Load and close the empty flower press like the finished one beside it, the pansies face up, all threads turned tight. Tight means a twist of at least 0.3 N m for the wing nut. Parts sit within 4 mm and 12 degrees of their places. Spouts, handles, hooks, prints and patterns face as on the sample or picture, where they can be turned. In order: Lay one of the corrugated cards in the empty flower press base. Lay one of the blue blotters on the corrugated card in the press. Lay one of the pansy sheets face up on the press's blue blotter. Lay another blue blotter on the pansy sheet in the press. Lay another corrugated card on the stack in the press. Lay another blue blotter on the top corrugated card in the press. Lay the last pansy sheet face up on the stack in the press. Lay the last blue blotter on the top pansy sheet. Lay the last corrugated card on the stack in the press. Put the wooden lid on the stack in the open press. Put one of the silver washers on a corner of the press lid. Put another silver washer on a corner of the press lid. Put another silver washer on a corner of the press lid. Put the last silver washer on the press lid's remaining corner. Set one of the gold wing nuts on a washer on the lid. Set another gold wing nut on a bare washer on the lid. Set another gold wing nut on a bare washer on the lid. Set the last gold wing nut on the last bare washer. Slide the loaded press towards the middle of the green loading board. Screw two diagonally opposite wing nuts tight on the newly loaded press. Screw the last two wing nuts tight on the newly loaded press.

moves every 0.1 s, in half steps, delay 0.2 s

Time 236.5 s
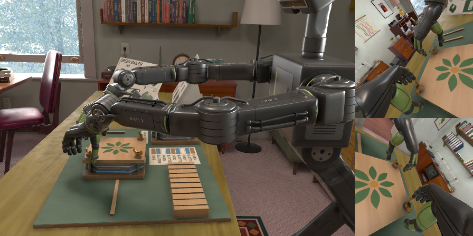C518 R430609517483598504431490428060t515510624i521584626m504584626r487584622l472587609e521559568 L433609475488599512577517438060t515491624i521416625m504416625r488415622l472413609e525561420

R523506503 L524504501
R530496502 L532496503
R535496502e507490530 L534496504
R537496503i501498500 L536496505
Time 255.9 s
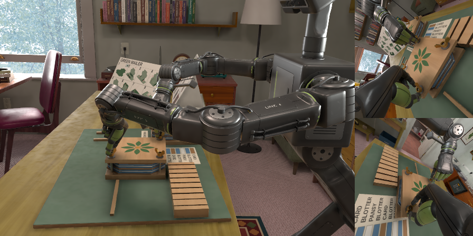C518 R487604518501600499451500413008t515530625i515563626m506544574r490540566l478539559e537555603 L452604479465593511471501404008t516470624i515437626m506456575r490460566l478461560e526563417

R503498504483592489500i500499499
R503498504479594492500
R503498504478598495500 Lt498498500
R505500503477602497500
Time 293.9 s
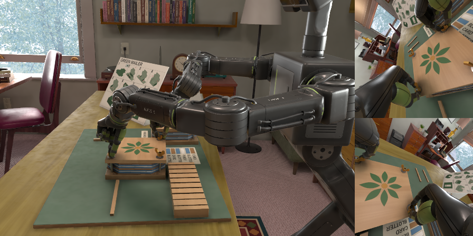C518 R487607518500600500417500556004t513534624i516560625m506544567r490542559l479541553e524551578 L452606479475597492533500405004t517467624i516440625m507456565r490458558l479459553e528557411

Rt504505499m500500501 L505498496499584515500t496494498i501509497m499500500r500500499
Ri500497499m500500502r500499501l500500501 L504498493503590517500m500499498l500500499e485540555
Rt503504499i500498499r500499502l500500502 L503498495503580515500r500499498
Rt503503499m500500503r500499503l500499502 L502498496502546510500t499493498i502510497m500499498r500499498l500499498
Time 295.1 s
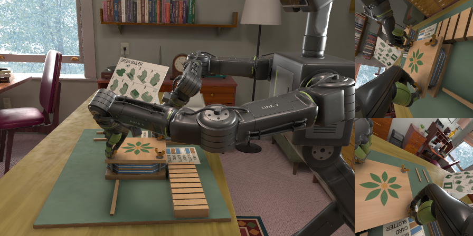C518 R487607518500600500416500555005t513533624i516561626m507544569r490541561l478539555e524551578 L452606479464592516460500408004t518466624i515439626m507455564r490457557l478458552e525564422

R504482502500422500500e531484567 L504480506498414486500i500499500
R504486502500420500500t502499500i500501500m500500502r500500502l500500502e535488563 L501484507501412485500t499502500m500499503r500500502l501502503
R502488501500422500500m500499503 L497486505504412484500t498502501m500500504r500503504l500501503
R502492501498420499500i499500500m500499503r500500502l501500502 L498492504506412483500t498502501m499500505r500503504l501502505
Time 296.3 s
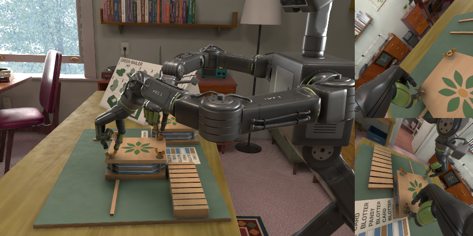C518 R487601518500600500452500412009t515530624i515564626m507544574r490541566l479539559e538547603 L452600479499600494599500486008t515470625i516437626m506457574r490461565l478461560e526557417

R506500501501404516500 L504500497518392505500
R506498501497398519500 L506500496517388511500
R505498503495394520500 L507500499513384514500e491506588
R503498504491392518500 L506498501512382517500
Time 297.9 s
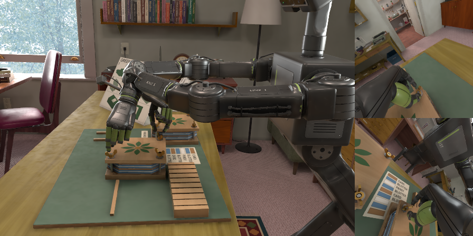C518 R487601519494596471598500480009t515530624i515564626m507544574r490541566l479539559e524556577 L452600479478597502508500600008t515470625i516437626m506457574r490460566l478461560e521557452

R505508496510566498500t500503500i500497500m499500500r500499500l500499500 L499508497498564490500t500497500i500503500m500499500r500500501e496496433
R505496494512590495500t501511497i502488496m500500499r500500499l500500499e527496565 L500496496496588487500t500490497i501510497m500500499r500500499
R505496494513606488500t502518493i503481492m500500497r500500497l500500497e533490568 L501496498490604484500t501483494i503517493m500500497r500500497l500500497
R502496492512610486500t505518494i503484494l501500497e531488558 L498496499488610485500t500482494
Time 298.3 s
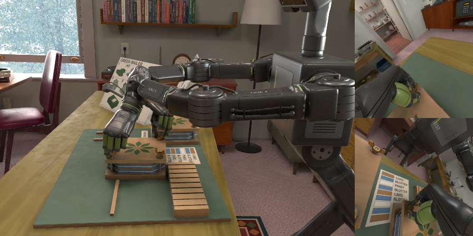C518 R487607518487597479586500449005t514533624i515561625m506544574r490540566l479539559e526559583 L452606479484599506540500592005t516468624i515439626m506456574r490460566l479461559e521558444

R501496494507604486500t505516495m500500497r500500497l501501497e528484550 L499496497488606489500t499485495i503515494m500500497r500500497l501500497
R502496496503568490500t506518494m500500497r500500497l501501498 L501496498491568495500t499484494i503516494m500500497r500500497l501499498
Rt506517495m500500497l500500498 L503496499496524498500t498483494m500500497l501499498
Rt506516495i501487495m500500497r500500497l500500498 Lm500500497r500500497l500500498
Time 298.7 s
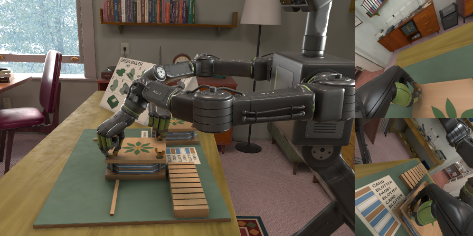C518 R487607518489599497525500403003t512534624i517558625m507544570r490541562l479540555e533556597 L452606478499600502593500537002t520466624i516441625m506456570r490460562l479461556e523555424

Rt506515496i501488496m500500497l500500498 Lt496484494m500500497l500500498
Rt507514496i501489496m500500497r500501497l500501498 Lt496485495i502515495m500500497r500499497l500500498
Rt507513496i501490497m500500497l500501498
Rt507511497i501491498m500500497r499501498 Lt496486495i502514495m500500497l500499498
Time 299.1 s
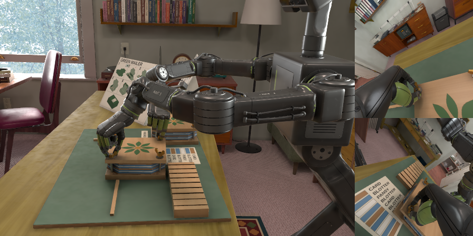C518 R487607518489599497524500403003t512534624i516559625m507544566r491540559l479540553e533556597 L452606478499600502593500536002t520466624i516441625m506456567r490460559l479460553e523555424

R504496497t507510497i501493498m500501498l500501499 L505496498t496487496i502513496r499499499
Rt506509498i500494498r499501499 Lt496489497i502511497m500499498
Rt506507499i500496499 L504496497t495491498i502510497r500499499l500499499
Rt505505499i500497499m500499502r500501501l500500501 Lt495493498i502509497r500499499
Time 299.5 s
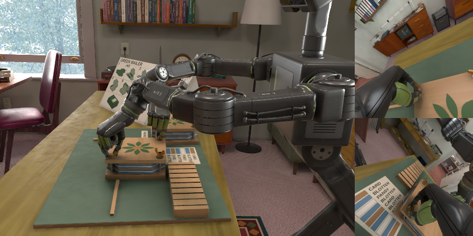C518 R487607518489599497524500403004t513533624i516559625m507545563r490542557l478541551e533556597 L452606479499600502593500536003t519466624i516440625m507456563r490459557l478459551e523555424

Rt504504499i500498499m500499503r500500502l501499502 Lt494495498i501507498l500499500
R503496499501524494500t504503499i500499499m500499504r500499503l501499503 L503496499498522499500t494497499i501505499m500500502r500500502l500501502
R501496498503564486500i500499500m500500504r500499504l501499503 L503496499494560499500t494498499i500504499m500501504r500500503l501501503
R500496500502584483500t505505499i500498500m500500504l500499503e515470523 L503496499491580500500t495498499i501504499m500501505r500501504l501501504
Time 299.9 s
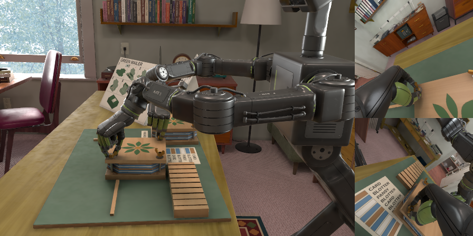C518 R487607518490599497522500402005t513532624i516559625m507544565r490542558l479541553e533556597 L452606479499600502594500534004t519466624i516440626m507455563r490458556l478458551e523555424

R501496498499586488500t506509498i501493498m500500502r500500501l500500501e516458522 L503496499493580501500m500501504r500501503l501501503
R500498500498576495500t504509498i501491497m500500498r500501498l500501498 L503496499495572502500t495498499i500502499m500500504r500501503l500501503
R503498499498548499500t503507498i500493498 L502496501497548501500t492499500r500501503
R500496500497520501500t503506499i500496499m500500497r500501497 Lt489498500i501505499
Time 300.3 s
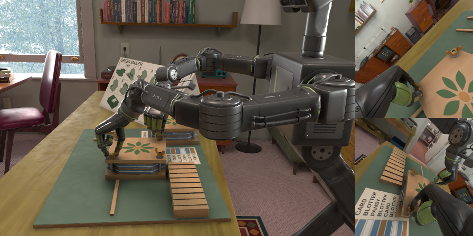C518 R488607518500600501465501406004t512533624i516559625m507544569r490541561l478540555e536550602 L452606478499600496598500481004t525466624i515438626m507457568r490459561l479460555e526555416

Rr500500499 Lt488495499i502510497r499500500
R499498502500502500500t505505499i500498499 Lt488492498i502513497m500500497r500500497l501499498
Ri500498500m500500501r500499501l501499501 Lt488494498i502511497
Rt504504499i499499500m499500503r500499502l501499502 Lt487495499i501509498m500500497r500500497l501499498
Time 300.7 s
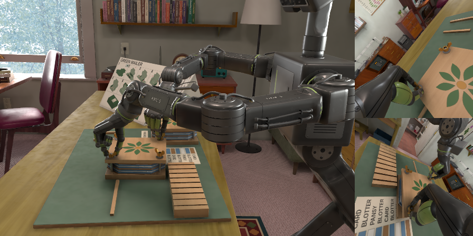C518 R488607517500600499452500413004t511532624i516559625m507544566r490542559l478541553e537548603 L451606478499600495595500469002t529464624i515438626m507456570r490460562l478460556e527556414

Rr500499503 Lt488497499i501506498m500500497r500499498l500500498
Rm500500503l500500502 Lt488499500i501505499m500500499
R500498500500502500500t504503500m500500503r500500502l500500502 Lt488500500i501504499m500500501r500499500l500501500
R500498500502524501500r500500502 L503498504501484498500t487501500m499500503r500500502l500500502
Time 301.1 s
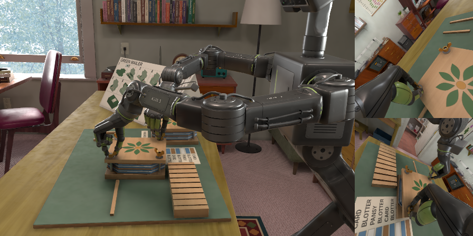C518 R488607517500600499451500413005t512532624i516559625m506544569r490541561l479540555e537548603 L451606478498600496595500468000t528463623i515440625m507456566r490459559l479459553e527556414

R502500501502552501500m500500502l500499502e500494500 L500498504503460499500i500503499r500500503l500500502
R501500503502570501500e496520498 L500498504505446498500m500500503l500500502
R501498503500582500500r500500501 L500500504505436498500r500500502l501501502
R499498502499574502500m500500501 L501500503504440500500i501503499m500500502
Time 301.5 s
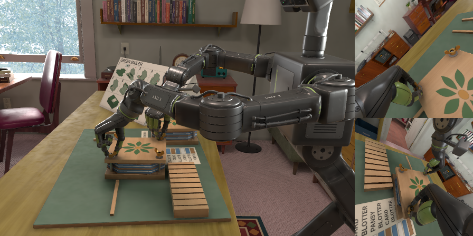C518 R488607517500600500432500427005t511532625i516559626m506544571r490541563l478539557e538546603 L451606479499600497599500488003t523466624i516440625m506456569r490459561l478460555e526556416

R499498502499542502500 L502500501502466501500t497496499i501505499
Lt499494499i501506499m500500499r500500499l500500499
Lt501493499m500500497r500500497l500499498
Lt501494499i501505499
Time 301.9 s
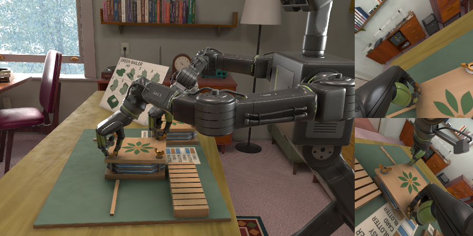C518 R488607517500600500408500460005t512532625i516559626m506544572r490541564l478539558e535550600 L451606480500600500598500521003t517467624i516440626m506456571r490459563l479461557e524556423

R499498502500514500500 Lt500496499i500504499
R501498503500548500500 Lt499497499i500503499r499500500
R501498503500576500500 Lm500500501r500500501l500500501
R502498501502588501500 Lt499498499i500502499m500500502r500500502
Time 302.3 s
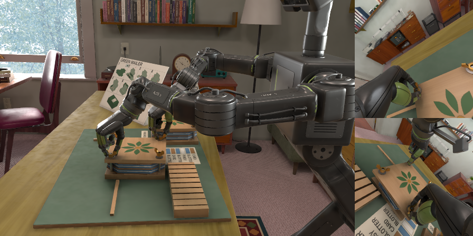C518 R488607518500600499405500468005t512532625i516559626m506544572r490541564l478539558e535550600 L451606480500600500598500521003t517467625i515440626m506456568r490459560l479460555e524556423

R502498501502576501500 Lr500500502l500501502
R502498501500542500500i500500499 Lm500500502r500500502
Rt504503500 Lm500500502
Lt500495499i501504499
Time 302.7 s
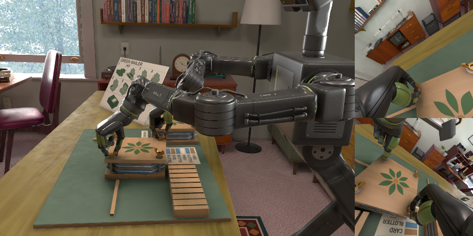C518 R487607517500600500403500523005t510532624i516559625m506544572r490541564l478539558e527552587 L451606480500600500598500521004t517467624i516440625m507456570r490459562l478461557e524556423

Ri499499500 Lt501494499i501506499m500500499r500500499l501500499
R503498504497516501500t505505499i499497500m500500499e496498494 Lt501493499m500500497r500500498l501499498
R504498505488552505500m500500498r500500499l501501499 Lt500495499i500505499
R504498506483566507500t506504499i500498499 Lt499496499i500504499
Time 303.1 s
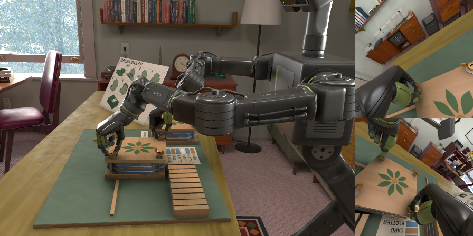C518 R488607517499600499404500528005t509532625i516560625m506544572r490541564l478539558e527552586 L451606480500600500598500521003t518467624i516440626m507456570r490459562l479460556e524556423

R504498506490544506500 Lt499497499i500503499
Rt511503501i499500500 Li500502499m500500501r500500501l500500501
Rm500500501 Lt499497499
Rt512503501 Lm500500502r500500502l500501502
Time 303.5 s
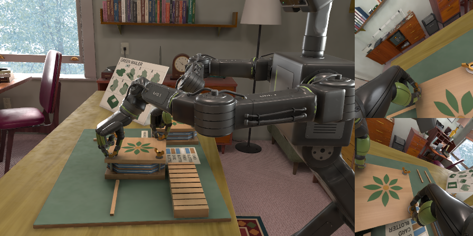C518 R487607517494599492416499555004t503533623i518559625m506544571r490541563l479540557e525555583 L451606480500600500598500521004t517467625i516440626m507456569r490459561l479460555e524556423

R505498507497510501500 Lt498498500
R505496507487526507500t512502501e500502500 Li500502500m500500502
R506494510485534512500r500500501l500499501 Lr500500501l500500501
R504496509491524509500t514502501
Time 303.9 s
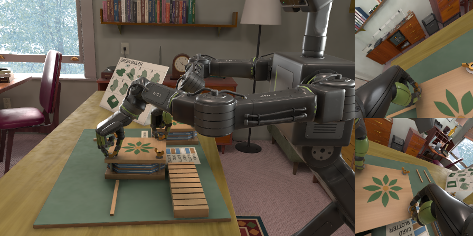C518 R487607517493599490418500558004t502533623i518558625m506544572r490541563l479540557e525555583 L451606480500600500598500521004t517468625i516440625m507456571r490459563l479461557e524556423

R504496506m500500501
L502498496m500500501
Lr500500501
R504496506501492498500 Li500501499
R506498505504454497500
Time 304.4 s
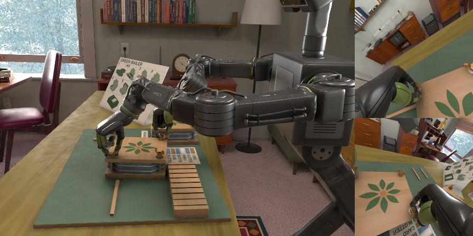C518 R488606517487598485425500566003t499532623i518556625m506544572r490541564l479539558e525556583 L451606480500600500598500521005t518468625i515440626m507456572r490459564l478461558e524556423

R508498506506420496500 L502496496500516500500t498499500i500501500
R506500505508404497500i498502500e542484575 L502494496500554500500t499500500i500500501e509498464
R504500502508416497500 L501494494500584500500t500502500i500499500
R503498499504454500500t504503500i499498500 L498494490502588501500t499504500i500498500e515498456
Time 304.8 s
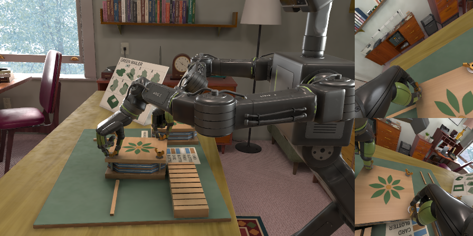C518 R489607518495599485405500530004t509532624i517559625m506544572r490541564l479539558e531553595 L451606480500600500599500511005t519468625i515439626m507456573r490459565l478461558e525556420

Rr500500501 L497494492502582501500i500499499e512500472
R503500499500498500500 L496494494501556503500
L498494495503526504500t487503501
Rt501503499 L501492498t483504501
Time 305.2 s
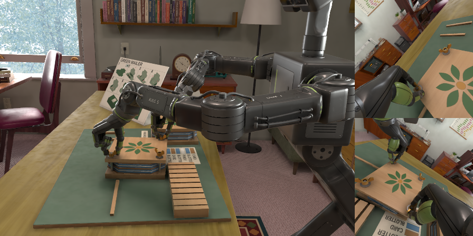C518 R489607518499599487400500501005t514532625i516560626m506544572r490541565l479539558e534553599 L451606479501600499589499454007t532468624i515435626m507456573r490459565l478461558e527556414

Lt480505501
L503494499500502500500t478505501i501502500
L504494500500476500500t476505501i501503500e499514506
R503498499 L505494503500442500500t474504501e495524518
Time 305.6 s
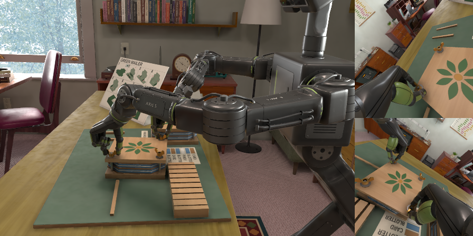C518 R489607518500599487400500501005t514533625i515560626m506544572r490541565l479539558e534553599 L451606479500600500587500450008t534469624i515435626m507456573r490459565l478461558e527557413

L505494503500418500500t473504500i500502499
L503494499497404501500t476503499
R503496499t500501500i500498500 L502492496497416501500t480504498i500500499
R502492501t500501500i500499500 L502488496499456502500t486502498i500498500
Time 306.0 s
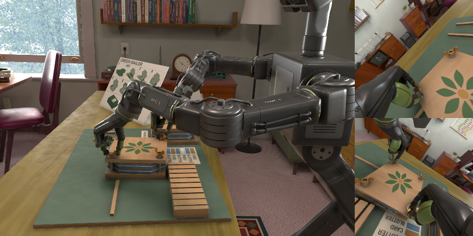C518 R489607518500599487400500501004t514533624i515560626m506544572r490541565l479539558e534553599 L451606480501600501600499495012t517473625i515437626m507456573r490459565l478461558e525559420

R503482499t500498500i500502500 L503480495t492500498i500498500
R503466499t500496500i499504500 L503470495t499497499
R503458499t500495500i499504499 L503468499t509497501
R502464501t500497500 L504472502t513496501l500500501
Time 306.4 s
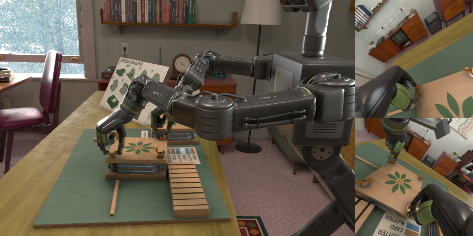C518 R489605518500599487400500501006t514532625i515561627m506544572r490541565l479539558e534552598 L451604480500600500597500525016t502477624i515436625m507456573r490459565l478461558e524558424

R485476499503482504500t501501500i500501500m500500501l500500501 L521478502503502499500t510495500i500503499m499500502r500501501
R453490496510448512500i500499500r500500501e509492513 L561488500508504502500t506486497i502512497m499500500r500501500l501500500
R433496495514422521500t501502500e511496514 L592496495516504504500t502495499i500504499m500500501r500500501l501500501
R437498495517412524500m500500501e507498508 L602500494525506504500t502486496i502512496m500500498r500500499l501500499
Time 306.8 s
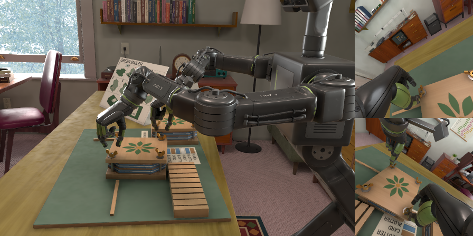C518 R488599518500599488400499496011t514528625i515565626m506544573r490541565l479539558e534549599 L453598480500600501597500523012t513473624i515436625m507456573r490459565l478461559e524556423

R450498497515414523500t501501500e504488505 L597500495527508505500t500503501i499497501m500500501r500500501l500500501
R463498497512424520500l500500501 L578498497522506505500t501494498i501506498m500500499r500500499l500500499
R471496499512432520500 L564498499517504502500t499508503i498491503m500500502r500500501l500500501
R475500501511436519500 L555502499512504499500m500500501
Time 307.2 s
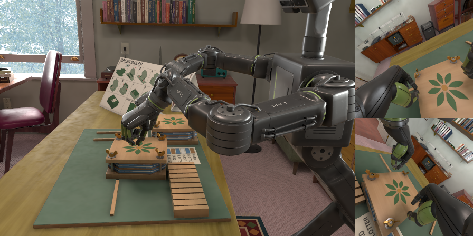C518 R473599518488599496426488434008t515530625i515563626m507544574r490541566l478539559e536546601 L474598480496598518598501519000t515463622i517444623m506456573r490460565l479461559e532561403

R475498501511434519500 L549500500509504500500
R476498499512434517500e483542476 L547498501506502501500
R467498499513430518500e473560457 L534498499504500500500i500499500
R455500500514426521500e465556437 L516500499
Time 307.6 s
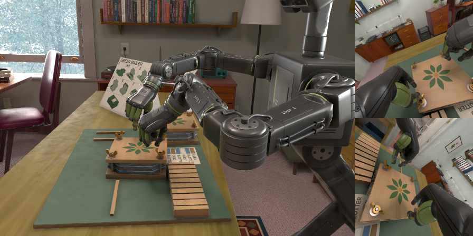C518 R467599518478597496461488409008t515531625i515563626m507544574r490541566l478539560e535549599 L484598480495596526599500516006t515468624i515438625m506456574r490460566l479461559e536563399

R448502501514428521500e459532421
R444498501513436518500
R460498500509456513500
R482496500504480506500
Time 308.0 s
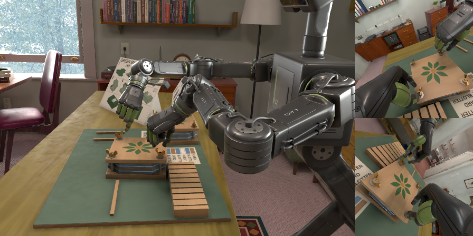C518 R457599518468594491513495401008t515531625i515563626m507544574r490541566l478539560e528559587 L489598480495596528599500517007t515469625i515438625m506456574r490460566l479461559e537564397

hold
L504496502
hold
hold
